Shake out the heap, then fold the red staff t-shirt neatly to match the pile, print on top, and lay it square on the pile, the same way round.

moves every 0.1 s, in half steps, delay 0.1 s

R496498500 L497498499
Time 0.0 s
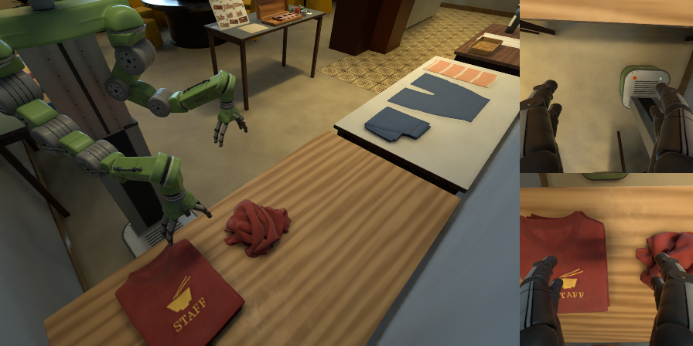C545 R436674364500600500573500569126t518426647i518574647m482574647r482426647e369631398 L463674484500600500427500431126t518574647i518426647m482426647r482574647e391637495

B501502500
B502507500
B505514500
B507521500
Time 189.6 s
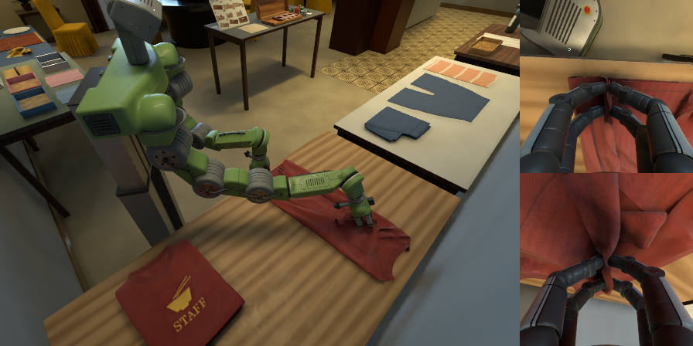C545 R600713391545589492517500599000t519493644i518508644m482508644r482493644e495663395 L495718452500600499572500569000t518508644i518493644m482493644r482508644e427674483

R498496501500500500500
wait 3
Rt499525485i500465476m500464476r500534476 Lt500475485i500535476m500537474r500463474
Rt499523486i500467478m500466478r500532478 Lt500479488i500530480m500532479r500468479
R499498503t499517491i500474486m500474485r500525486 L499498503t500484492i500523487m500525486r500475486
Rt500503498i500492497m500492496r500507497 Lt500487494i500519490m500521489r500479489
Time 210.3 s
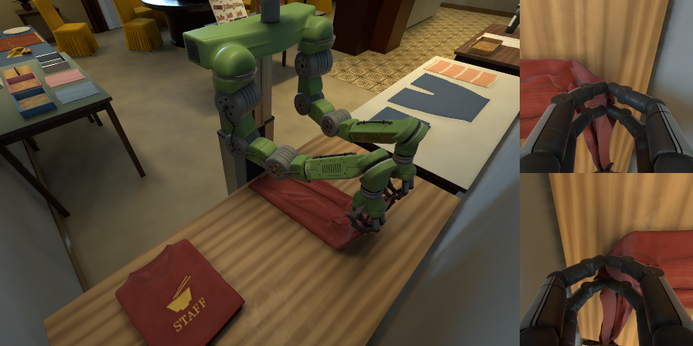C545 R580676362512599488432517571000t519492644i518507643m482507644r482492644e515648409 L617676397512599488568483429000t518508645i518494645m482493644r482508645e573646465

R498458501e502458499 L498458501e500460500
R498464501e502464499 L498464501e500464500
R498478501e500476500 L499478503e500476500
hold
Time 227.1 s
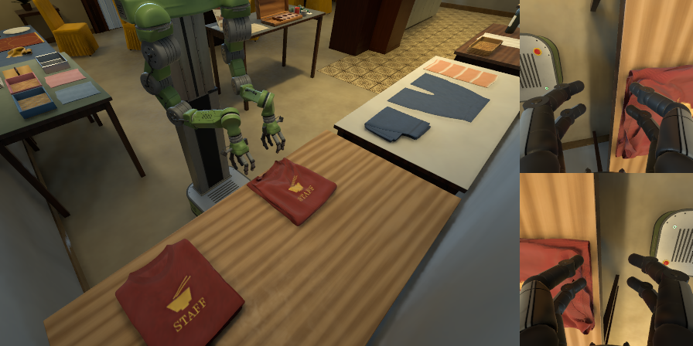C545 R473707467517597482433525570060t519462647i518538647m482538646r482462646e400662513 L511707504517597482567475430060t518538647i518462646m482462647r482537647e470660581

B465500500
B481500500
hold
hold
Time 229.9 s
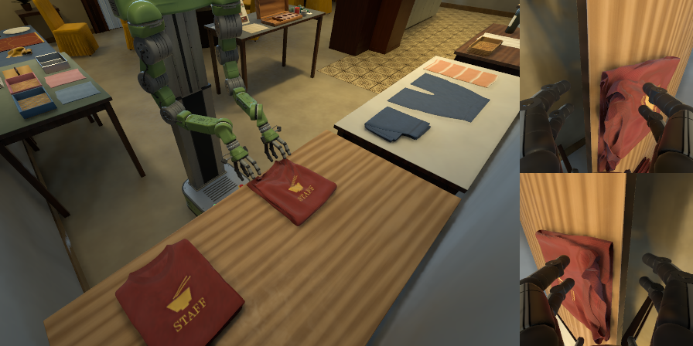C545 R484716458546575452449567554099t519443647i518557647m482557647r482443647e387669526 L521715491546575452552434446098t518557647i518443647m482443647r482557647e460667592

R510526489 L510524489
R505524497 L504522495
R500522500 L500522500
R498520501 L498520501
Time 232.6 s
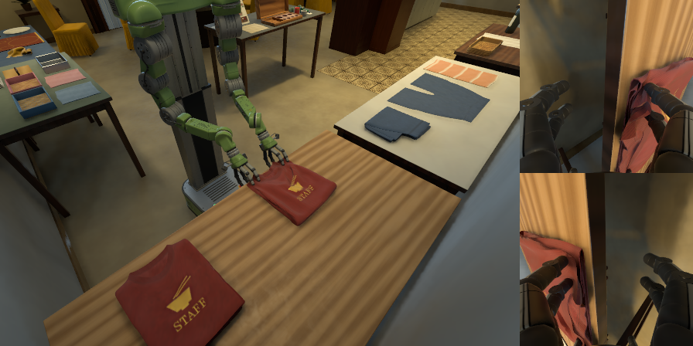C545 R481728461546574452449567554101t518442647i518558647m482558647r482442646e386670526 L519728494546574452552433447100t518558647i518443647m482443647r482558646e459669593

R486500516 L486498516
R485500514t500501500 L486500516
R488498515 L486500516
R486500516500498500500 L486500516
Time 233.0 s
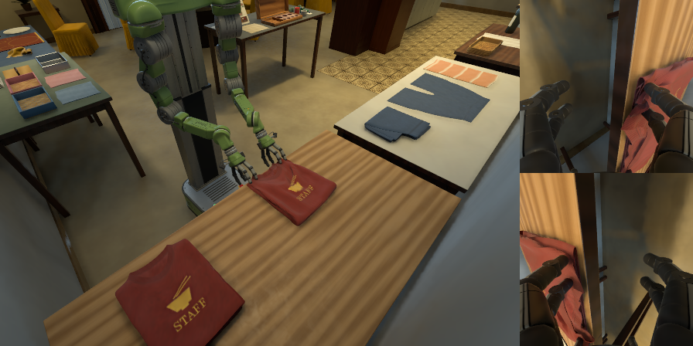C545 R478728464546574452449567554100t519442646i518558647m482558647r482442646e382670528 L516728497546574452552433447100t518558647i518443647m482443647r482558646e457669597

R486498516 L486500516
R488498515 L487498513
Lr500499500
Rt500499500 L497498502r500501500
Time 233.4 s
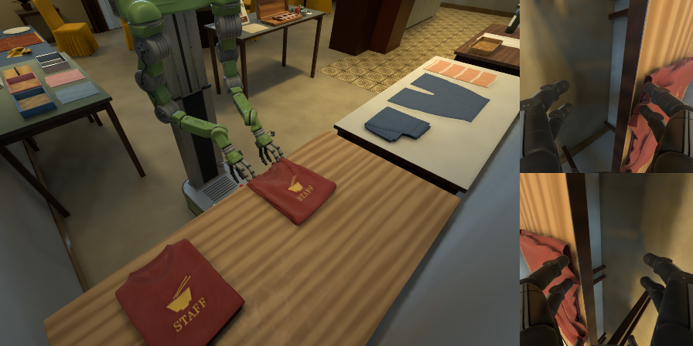C545 R476728467546574452448567553100t519442646i518558647m482558647r482442646e379669530 L513728500546574452552433446100t518558647i518443647m482443647r482557646e456669600

Lr500501500
hold
hold
hold
R497480502 L498480504
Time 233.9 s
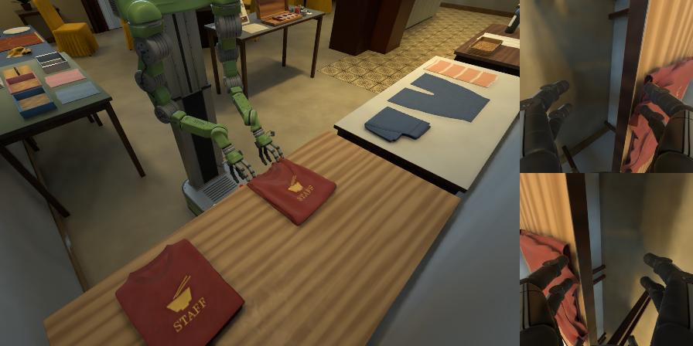C545 R476728466546574452448567553100t519442646i518558647m482558647r482442646e378669530 L513728500546574452552433446100t518558647i518443647m482443647r482558646e456669601

R495462503 L498462504
R498464501500502500500 L500464500502500499500
R506474494 L505474492
R520486476 L520482476
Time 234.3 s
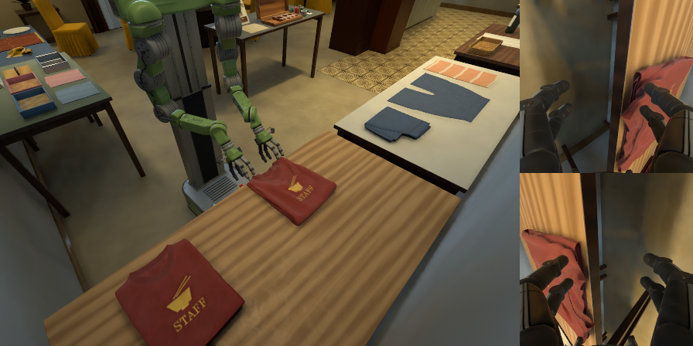C545 R476722467546574452448567554101t519442646i518558647m482558647r482442646e378669530 L513722500546574452551433446100t518558647i518443647m482443647r482558646e456668601

R536490459 L537490461
R543494455 L544494454
R539496460 L539496457
R524500474 L524502474
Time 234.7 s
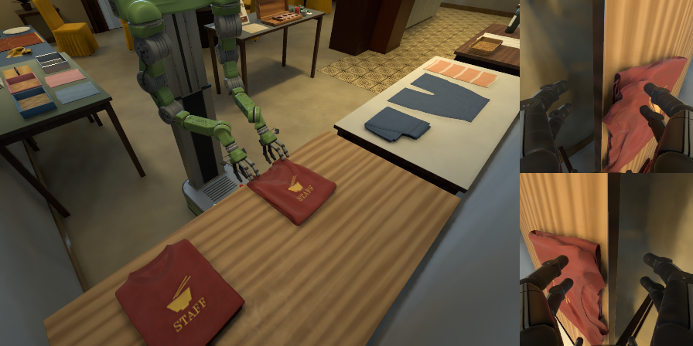C545 R482720459546574452449567554101t519442646i518558647m482558647r482442646e386669526 L520720492547575452551433446100t518558647i518443647m482443647r482558646e459668592

R508506490 L509508492
R500518500 L500518500
R500526500 L500526500
R500534500 L502532499
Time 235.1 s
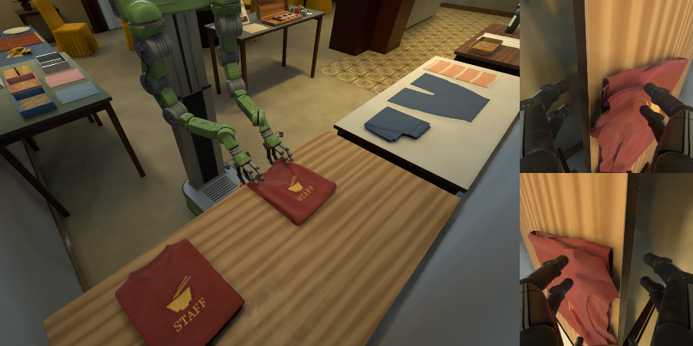C545 R486722455546574452449567554101t519442646i518558647m482558647r482442646e390669524 L523722489547575452551434446100t518558647i518443647m482443647r482558646e461668588

R502534499 L502534499
R500526500 L500526500
R498516501 L499516503
R496510505 L496510505
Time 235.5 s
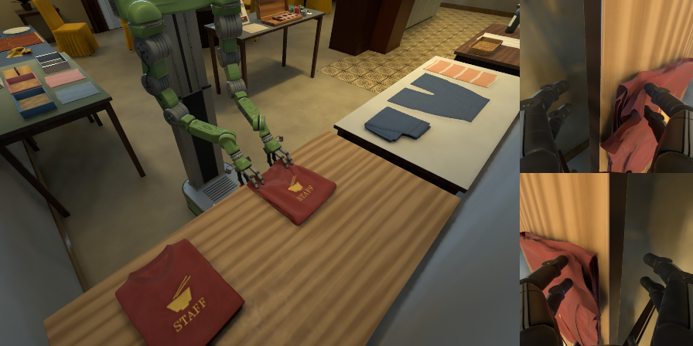C545 R487729455546574451449567554101t519441646i518558647m482558647r482441646e391670523 L524729488547574452551433446100t518559647i518443647m482443647r482559646e462669587

R494506506t499502501 L494506509t501498500r500498501
R491506508t499503501 L492506510r500496501
R487504513t499505501r500504501 L490504513
R483504518 L485504518t500496501r500493501
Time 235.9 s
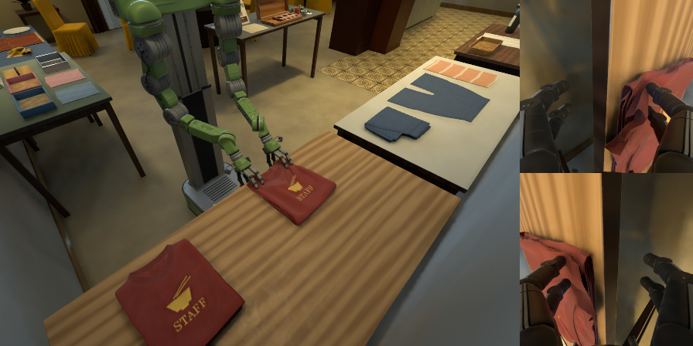C545 R486729456547574451449568553104t518438646i518558647m482558647r482439646e390670524 L523730489547574452551433446102t519560646i518443647m482443647r482562646e462669588

R483504518t500506501r500505502 L484504519
R487504513t500505501i500499500m500499500r500505501 L488504515t500495501r500492502
Rt500507501i500493501m500493501r500510502 Lr500491502
Rt500511501i500487501m500487501r500515501 Lt500495501
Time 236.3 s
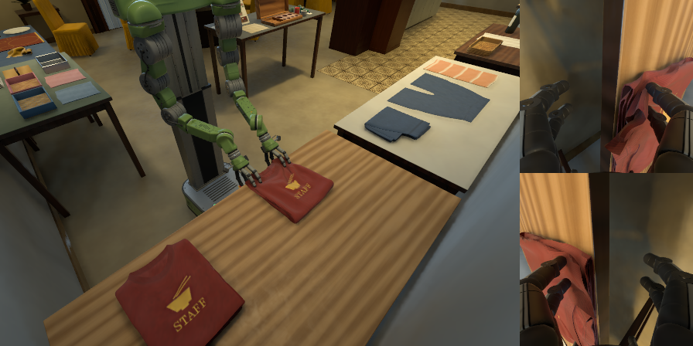C545 R483729458547574451449568553103t518439647i518558647m482558647r482439647e388670525 L521729492547574452551433447102t519560646i518443647m482443647r482561646e460669591

Rt500513501i500486501m500485501r500518501 Lt500495501r500491501
Rt500511501i500492500m500491500r500515501 Lr500491501
Ri500498499m500497499r500511500 L496506505t499495500r500490501
Rt500508500m500501499r500509500 L496506505
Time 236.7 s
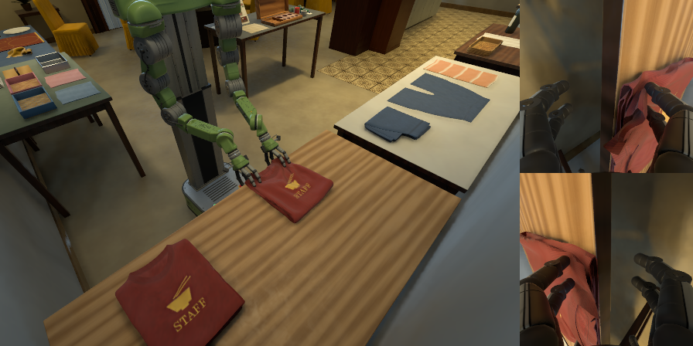C545 R484729458547573451449568553084t518444647i518544648m482544648r482445647e388670525 L521729491547574451551432447100t519559647i518443647m482443647r482560646e460669591

Ri500502499
Lr500491501
Rt500508500 Lr500491501
Rm500501500r500508500
Rt500507500i500501500r500507500 Lt500496501r500491501
hold
Rm500501500
Lr500490501
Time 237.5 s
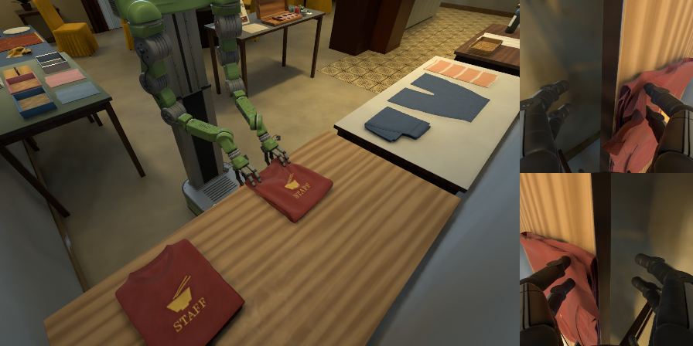C545 R484729458547573451449568553086t518445646i518547647m482546647r482445646e387670526 L521729491547574451551432447099t519557647i518443647m482443647r482558646e460669591

Ri500501500m500501500r500507501 Lt501496500
Rm500501500
hold
Lt500497501
hold
Rm500501500 Lr500491502
hold
Lt500497500
hold
Lt500498500
hold
hold
Lt499498500r500490501
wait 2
R491510508 L494506509
R487510513r500507501 L490506513
R484510517 L486508516t500498501
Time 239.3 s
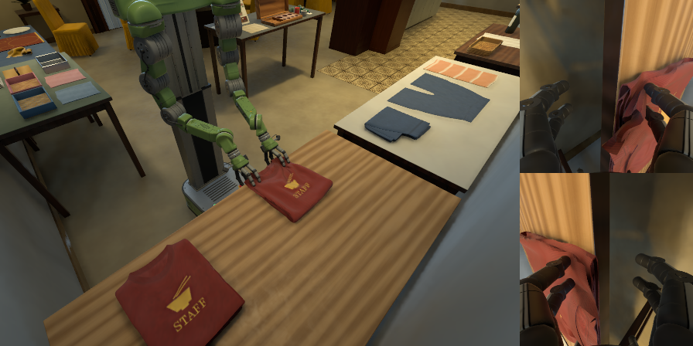C545 R483729459547573451449568553086t518445646i518547647m482547647r482445646e387670526 L520729492547574451551432447100t518558646i518443647m482443647r482558647e460669591

R483510518 L486508516
R482510516 L485506518
R483508515 L485506518
R483508515 L486506516t501497500
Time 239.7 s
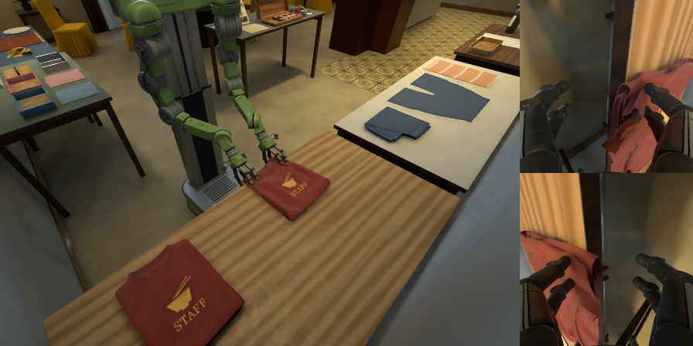C545 R481729462547573451449568553086t518445646i518547647m482547647r482445646e384670527 L518729495547574451551432447100t518558647i518443647m482443647r482558647e458669594

R483510515 L486506516
R483510515 L486506516
R483508515 L486506516r500490500
R483508515 L487506517
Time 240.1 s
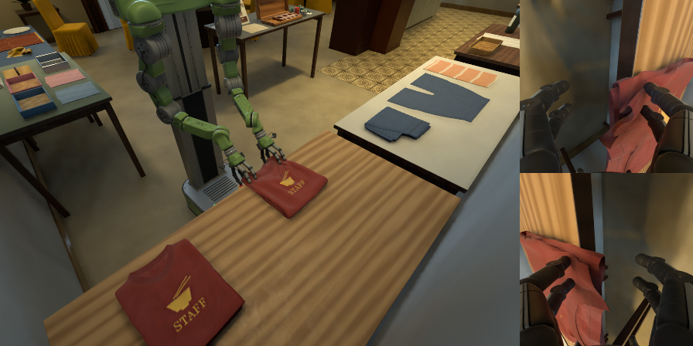C545 R478729464547573451449568553086t518445646i518547647m482547647r482445646e381670529 L515729497547574452551432447099t519558647i518443647m482443647r482558647e457669597

R485508514 L487506517
R488508512 Lr500491501
hold
L498506504
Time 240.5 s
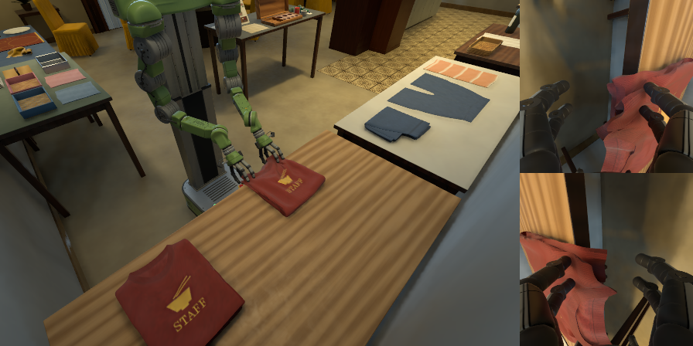C545 R476729466547573451449568553086t518446646i518547647m482547647r482446646e379669530 L513729499547574452551432447099t519557647i518443647m482443647r482557646e456669600

hold
Lt499499500r500492502
hold
L498506504
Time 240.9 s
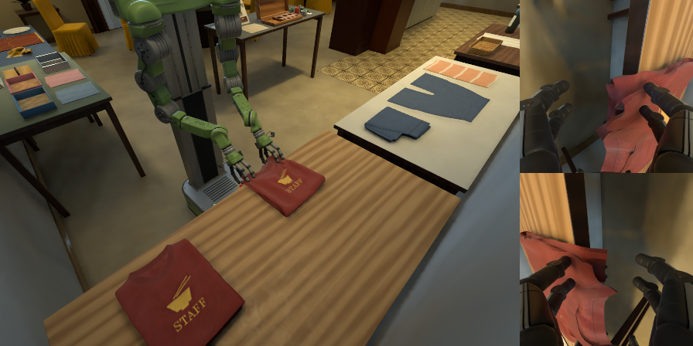C545 R476729466547573451449568553086t518446646i518547647m482547647r482446646e379669530 L513729499547574452551432447100t518558647i518443647m482443647r482558647e456669600

hold
Lr500492501
hold
hold
Lt500498500
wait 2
R496504500t500506501 L499502503i500501500m500501500r500496501
R497500502t500505501i500498500m500498500r500503501 L499496503t500494501i500507501m500506501r500492501
R497496502t500509501i500492500m500492500r500509501 L498494501t500487501i500517501m500516501r500482501
R497496502t500513500i500485499m500485499r500515500 L498492501t500479500i500529499m500528499r500470499
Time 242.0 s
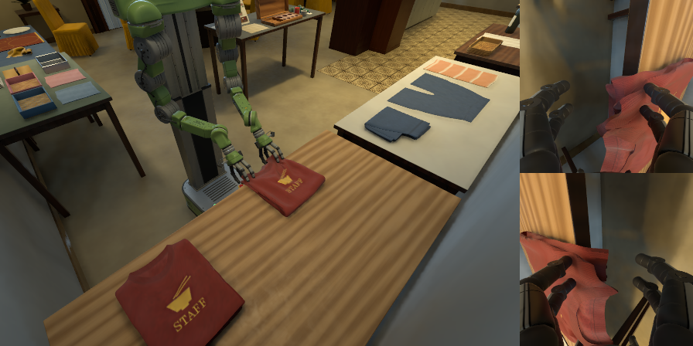C545 R476728466547574451449568553084t518447647i518547647m482546647r482447647e379669530 L513728499547574452551433446097t518557646i518444647m482444647r482557647e456669600

R497496502t500520498i500476496m500476496r500527498 L498494504t500469497i500542493m500541493r500455493
R497496502t500523497i500474494m500474494r500530496 L498498504t500474496i500532492m500532492r500462492
R497498502i500483496m500483496r500522496 L499502506i500515495m500515495r500474494
R499500498t500511499i500492499m500492499r500513498 L501504502t500489498i500507498m500508498r500483496
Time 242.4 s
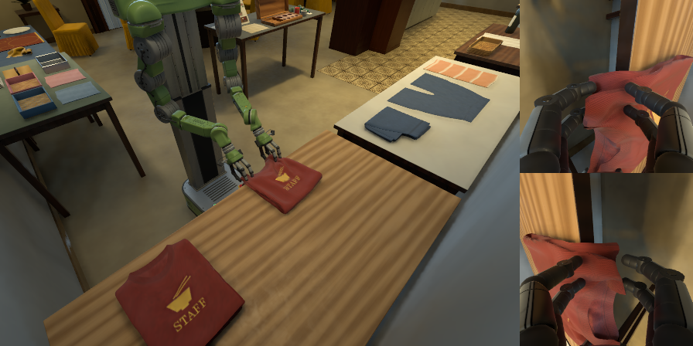C545 R476726466547574451449568553042t518466645i518524644m482523644r482466646e378669530 L513726499547574451551432447027t518527645i518484643m482483643r482526644e456668600

R502494496t500500501i500504502m500504502r500498501 L502494496t500501501i500495503m500495502r500502502
R502492499t500497502i500509504m500510504r500494503 L502492499t500504502i500490504m500491504r500509504
R500492500t500489502i500519504m500519504r500486503 L500490500t500514503i500479505m500480505r500521505
R502492499t500496502i500510503m500510503r500493502 L500492500t500505502i500489503m500490503r500511503
